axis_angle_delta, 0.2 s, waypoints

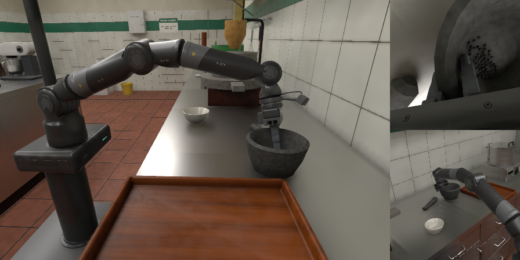R 864 -195 902, 17 -29 -94, -35 -91 22, 18. Camera 649 -848 1219, -6 92 -37, 100 6 -2

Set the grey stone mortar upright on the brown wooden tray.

position: -0.2 -0.5 1.5; rotation: 0.91 -0.41 0.01 4.6; gripper: 0.1
